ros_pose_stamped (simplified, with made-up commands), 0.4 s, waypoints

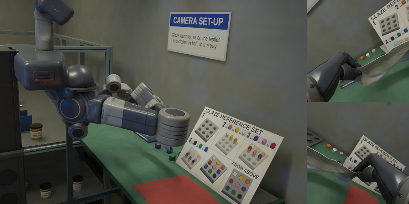R 510 -106 198, 24 8 -97, 97 -2 24, 0, tips 14 46 124, 25 49 125, 6 52 127, -10 43 56, -22 42 51. L 510 99 186, 24 -8 -97, -97 -2 -24, 0, tips 15 -42 125, 25 -49 125, 6 -50 125, -10 -43 56, -22 -42 51. Base. Camera -177 -1061 627, 51 82 -26, 85 -52 6
right_pose: {position: {x: 0.5096, y: -0.1064, z: 0.1981}, orientation: {x: 0.704, y: 0.698, z: 0.114, w: 0.056}}
right_gripper: {position: 0.0000}
right_thumb: {thumb_x: 0.0143, thumb_y: 0.0459, thumb_z: 0.1238}
right_index: {index_x: 0.0253, index_y: 0.0490, index_z: 0.1253}
right_middle: {middle_x: 0.0056, middle_y: 0.0524, middle_z: 0.1268}
right_ring: {ring_x: -0.0101, ring_y: 0.0433, ring_z: 0.0557}
right_little: {little_x: -0.0218, little_y: 0.0417, little_z: 0.0512}
left_pose: {position: {x: 0.5098, y: 0.0988, z: 0.1860}, orientation: {x: -0.707, y: 0.696, z: -0.114, w: 0.058}}
left_gripper: {position: 0.0000}
left_thumb: {thumb_x: 0.0149, thumb_y: -0.0422, thumb_z: 0.1249}
left_index: {index_x: 0.0251, index_y: -0.0488, index_z: 0.1253}
left_middle: {middle_x: 0.0063, middle_y: -0.0504, middle_z: 0.1246}
left_ring: {ring_x: -0.0097, ring_y: -0.0431, ring_z: 0.0558}
left_little: {little_x: -0.0219, little_y: -0.0417, little_z: 0.0510}
base: {forward: 0.0000, left: 0.0000, turn_left: 0.000}

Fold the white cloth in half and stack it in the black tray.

right_pose: {position: {x: 0.5099, y: -0.1060, z: 0.1975}, orientation: {x: 0.704, y: 0.699, z: 0.114, w: 0.056}}
right_thumb: {thumb_x: 0.0213, thumb_y: 0.0872, thumb_z: 0.0965}
right_index: {index_x: 0.0162, index_y: 0.0272, index_z: 0.1132}
right_middle: {middle_x: 0.0038, middle_y: 0.0289, middle_z: 0.1111}
right_ring: {ring_x: -0.0100, ring_y: 0.0429, ring_z: 0.0556}
right_little: {little_x: -0.0212, little_y: 0.0409, little_z: 0.0519}
left_pose: {position: {x: 0.5101, y: 0.1004, z: 0.1864}, orientation: {x: -0.707, y: 0.696, z: -0.114, w: 0.058}}
left_thumb: {thumb_x: 0.0220, thumb_y: -0.0880, thumb_z: 0.0957}
left_index: {index_x: 0.0153, index_y: -0.0259, index_z: 0.1130}
left_middle: {middle_x: 0.0036, middle_y: -0.0304, middle_z: 0.1113}
left_ring: {ring_x: -0.0098, ring_y: -0.0433, ring_z: 0.0556}
left_little: {little_x: -0.0213, little_y: -0.0410, little_z: 0.0512}
base: {forward: 0.0000, left: 0.0002, turn_left: 0.000}
